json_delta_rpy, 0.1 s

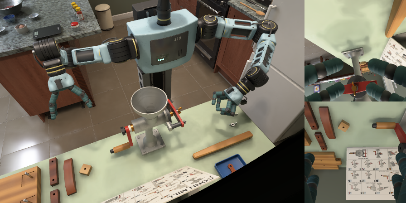R 300 -489 292, 50 0 -87, 0 100 0, 112, tips 19 -66 131, 19 66 131, -19 66 131, -19 -66 131. L 428 85 133, -2 -76 -65, 97 -18 18, 28, tips 19 22 109, 19 -22 109, -19 -22 109, -19 22 109. Base. Camera 835 -348 832, -62 21 -76, 37 93 -5

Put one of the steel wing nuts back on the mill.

{"left": {"position": {"x": -3.5, "y": 19.1, "z": -10.1}, "rotation": {"roll": 6.8, "pitch": -3.1, "yaw": -6.0}}}
